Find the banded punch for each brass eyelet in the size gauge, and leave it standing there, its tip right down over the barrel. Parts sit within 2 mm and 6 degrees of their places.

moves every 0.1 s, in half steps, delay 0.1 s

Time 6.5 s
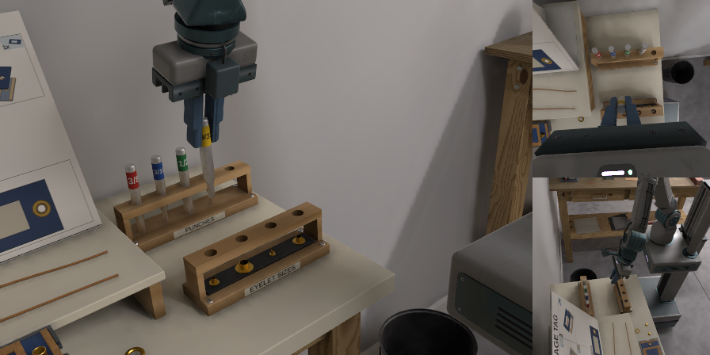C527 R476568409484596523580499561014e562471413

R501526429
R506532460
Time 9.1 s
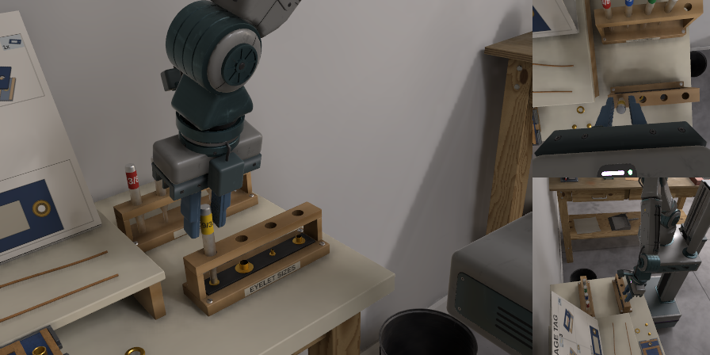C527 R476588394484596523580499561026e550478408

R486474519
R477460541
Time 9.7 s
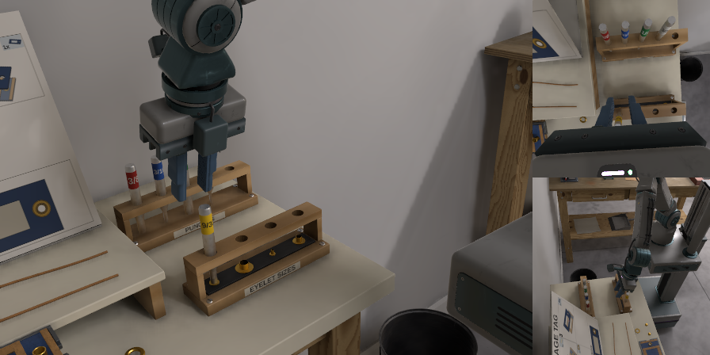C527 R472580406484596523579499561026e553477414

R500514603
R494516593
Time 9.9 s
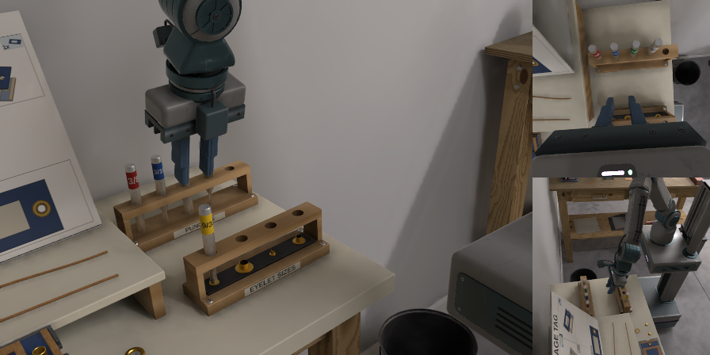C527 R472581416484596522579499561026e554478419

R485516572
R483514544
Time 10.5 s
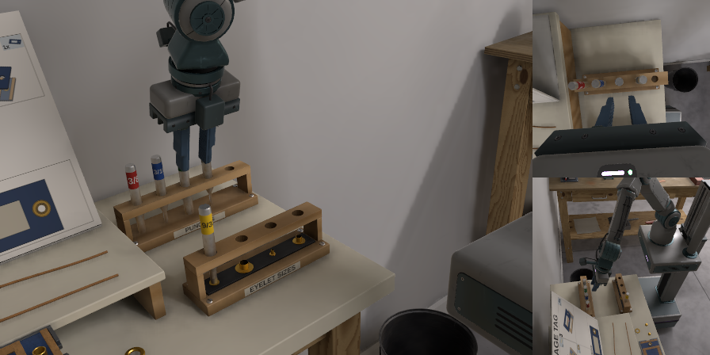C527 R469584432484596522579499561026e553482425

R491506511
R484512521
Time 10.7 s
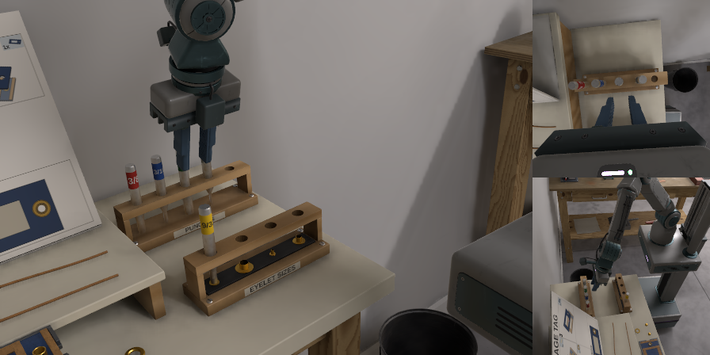C527 R469584432484596522579499561026e553482425

R478516531
R478518531
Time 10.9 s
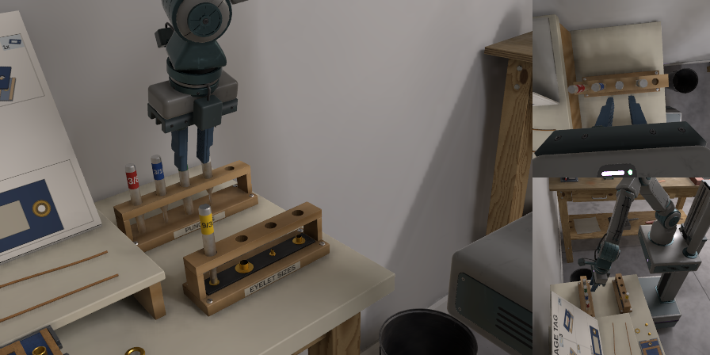C527 R468585433484596523579499561026e552483426

R478514528
R483514522
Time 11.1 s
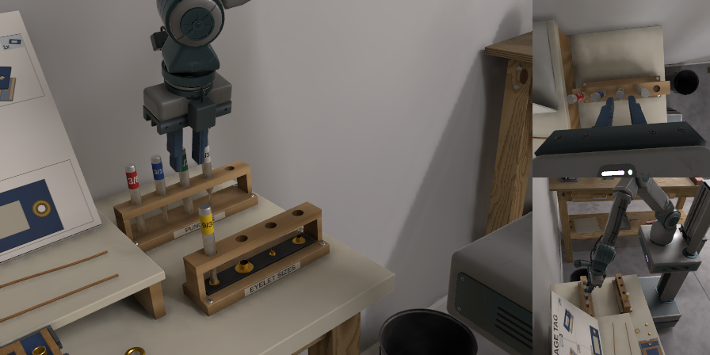C527 R465587437484596522579499561026e550486428

R491506513
R498502506
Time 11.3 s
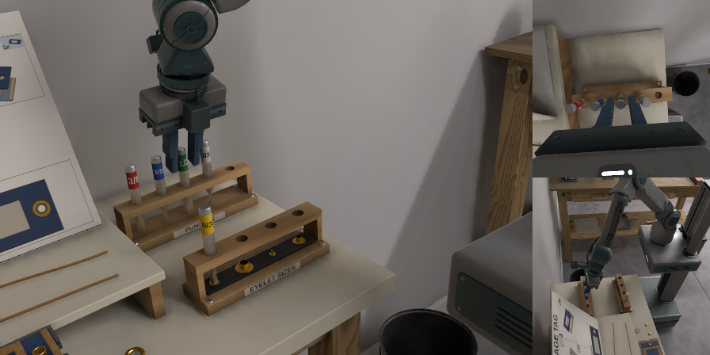C527 R463589439484596522580499561026e548488430

hold
R500500500500502500474
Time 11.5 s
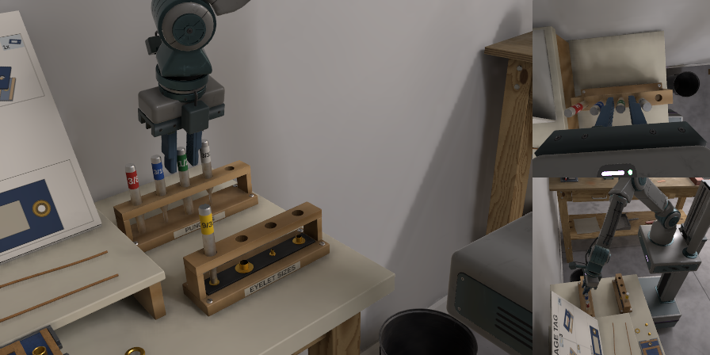C527 R463589440484596522579499561026e548488430

Re502502504
R500500500500500500500
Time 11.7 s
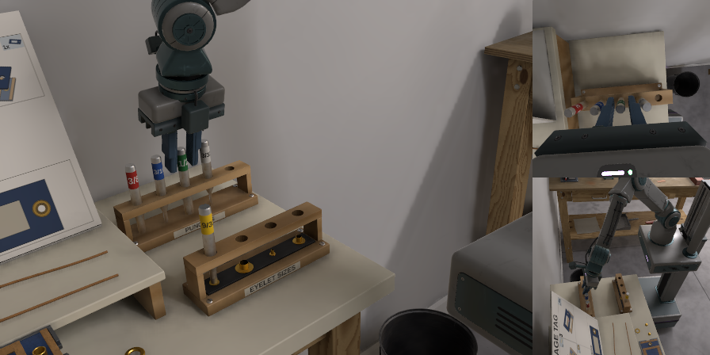C527 R463589440484596523580499560014e548488430

hold
hold
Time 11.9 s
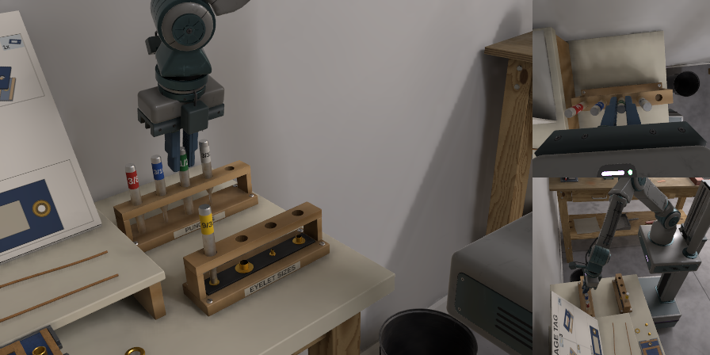C527 R463589440484596523580499560014e548489430

hold
R500480500
R500458500
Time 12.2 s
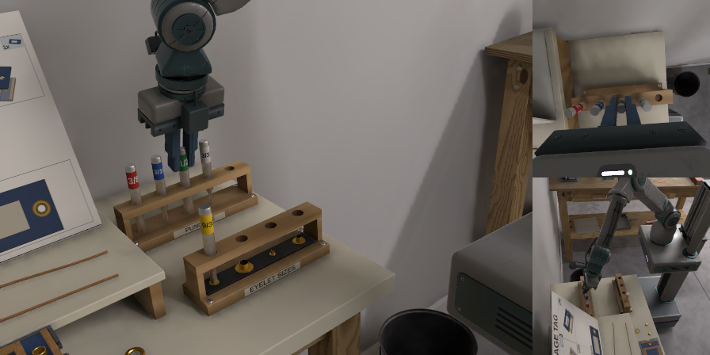C527 R463589440484596522580499560014e549488430

R500438500
R501432498
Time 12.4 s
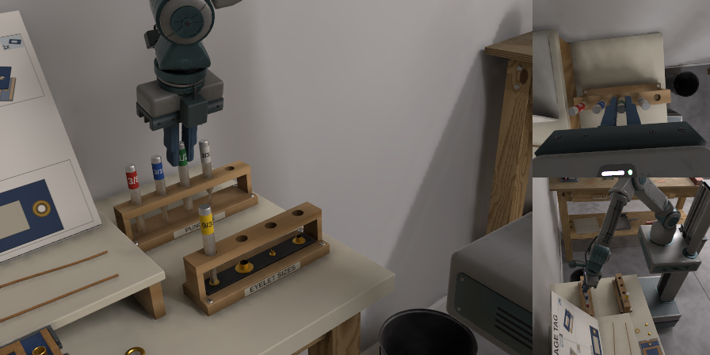C527 R463584440484596522580499560014e551486429

R503422497
R508420488
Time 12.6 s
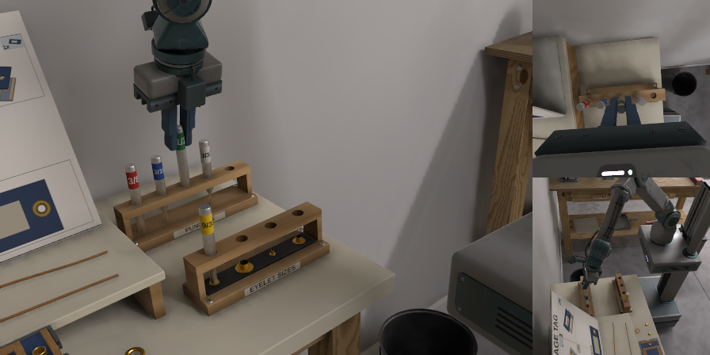C527 R463578440484596523580499560014e552485429

R523440459e531466479
R539468431e535464469
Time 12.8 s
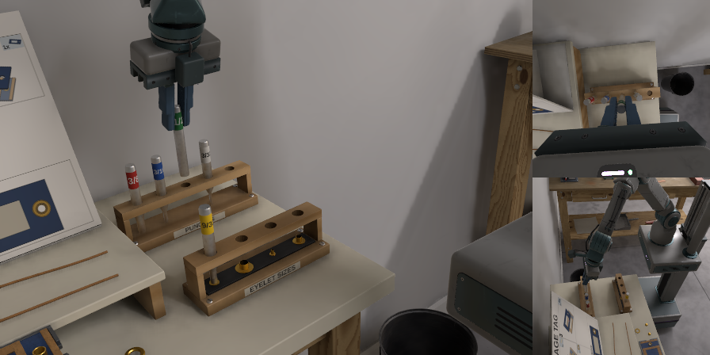C527 R464570439484596522580499560014e555482427

R551490412e533462460
R552498407e531464455
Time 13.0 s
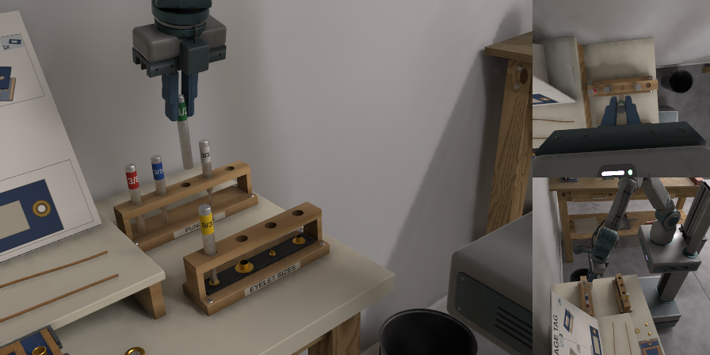C527 R468566430484596523580499560014e560476422

R552504407e528466456
R552506410e527470457
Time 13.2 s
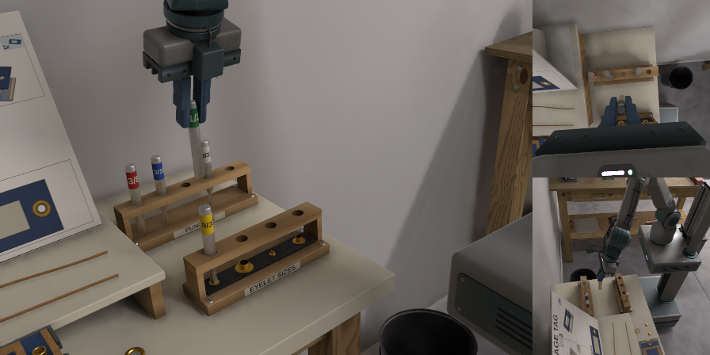C527 R474567421484596523580499560014e563472417

R552512410e523476459
R548518417e516482463
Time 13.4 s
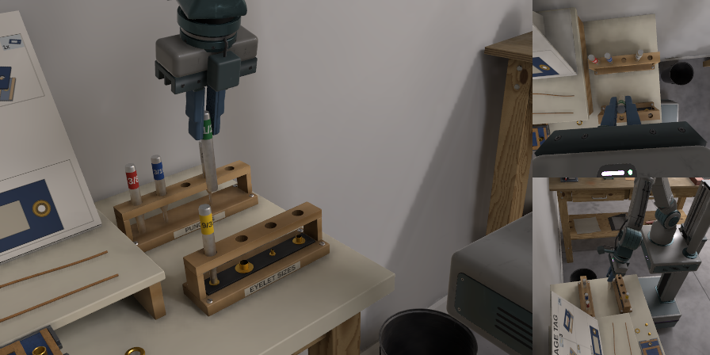C527 R478567414484596523580499560014e564471415

R537530439
R522532466
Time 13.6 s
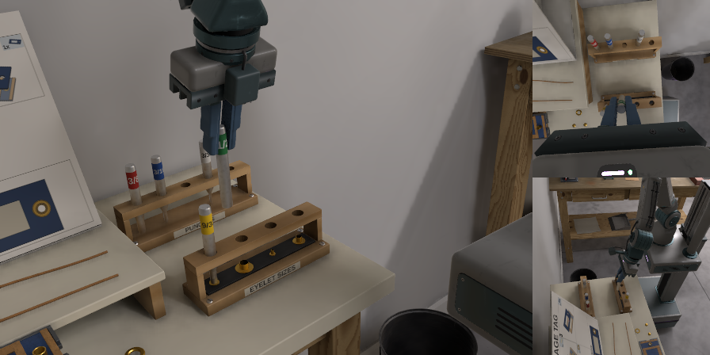C527 R484570404484596523580499560014e566469410

R509524487
hold
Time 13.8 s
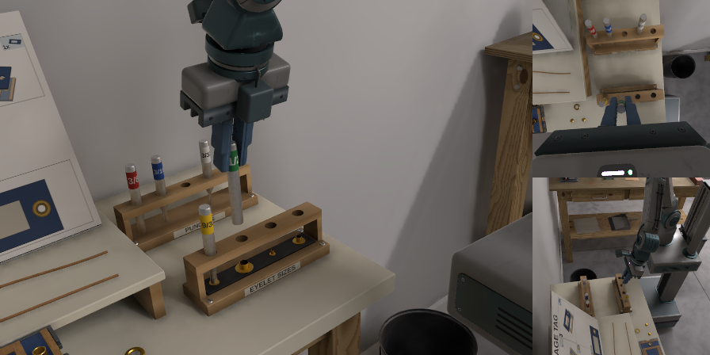C527 R485572401484596523580499560014e566469410

hold
R502498501
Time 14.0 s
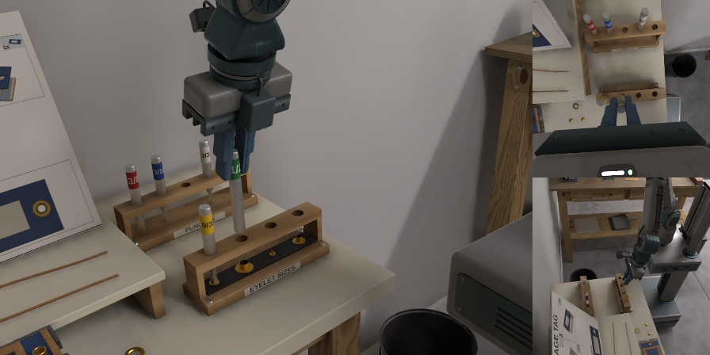C527 R486574401484596523580499560014e565469410

hold
R501504498503500500500
R501512496510500498500
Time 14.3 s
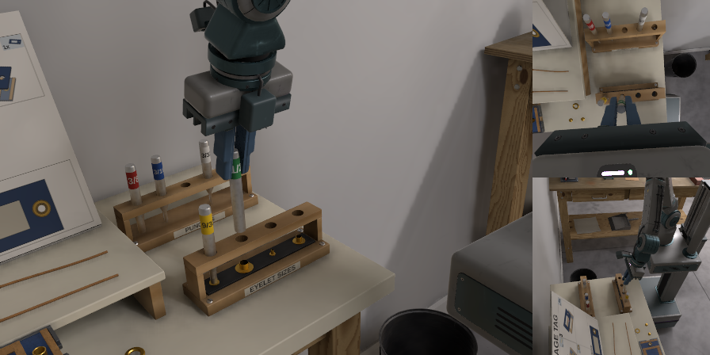C527 R486574401484596523580499560014e565469409

R501518496510500498500
R500514497506500500500
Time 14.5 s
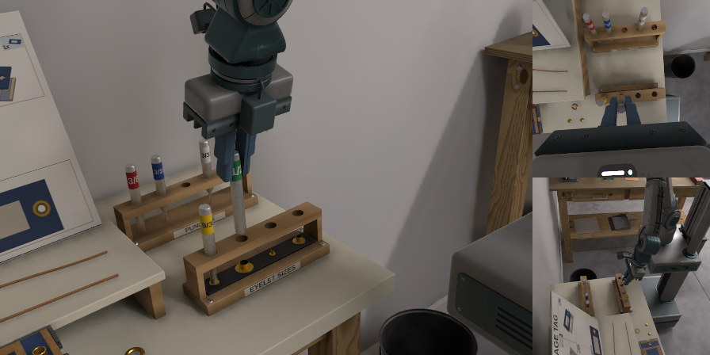C527 R486575400485595526580496560014e563470408

R500508497
R500502494
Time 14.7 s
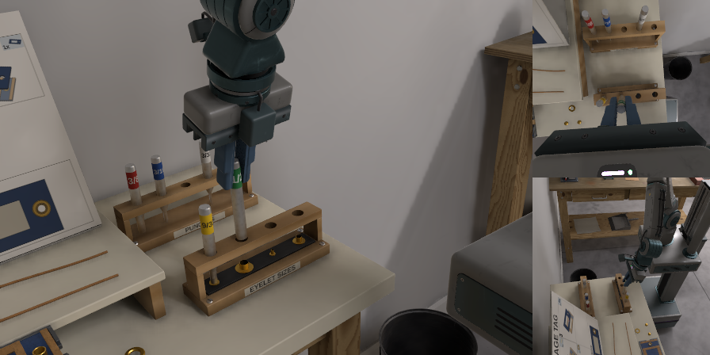C527 R486577400485595528580495560014e562470408

R499502492
R498502493
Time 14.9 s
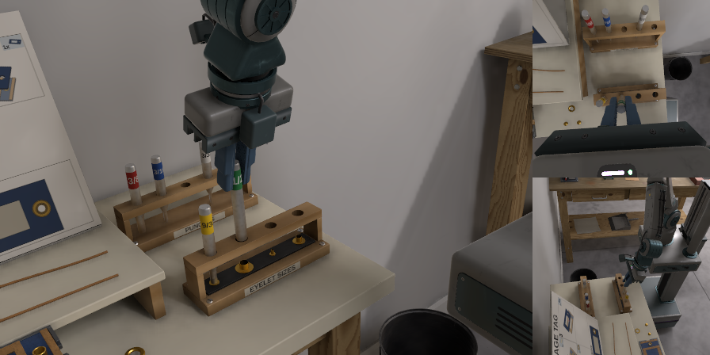C527 R486577400485595528580495560014e562470408

R500504497497500500500
R502508504493500502500
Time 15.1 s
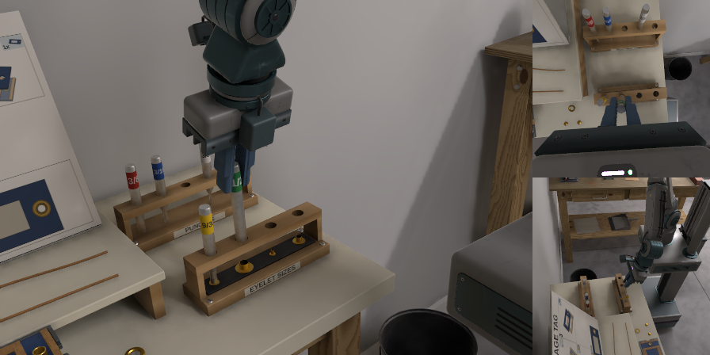C527 R486577399485595528580495560014e561470408

R502510507490500502500
hold
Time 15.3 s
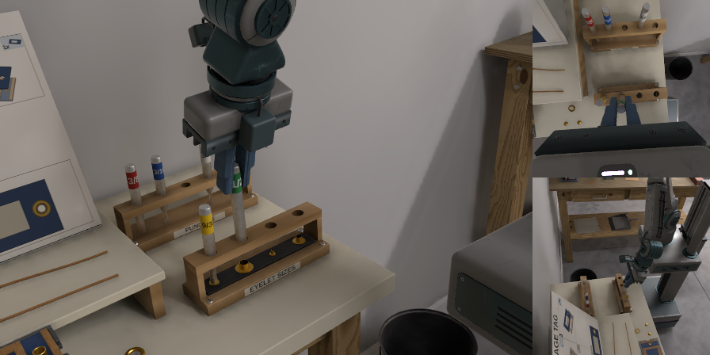C527 R486578400484595527580496560014e562470408

hold
hold
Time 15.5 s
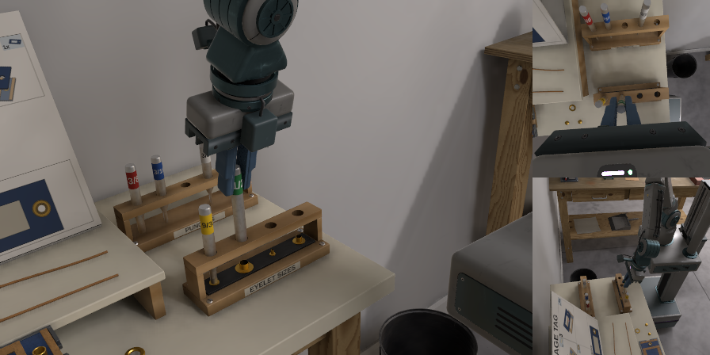C527 R486579400484596524580498560014e562470409

hold
R500510503
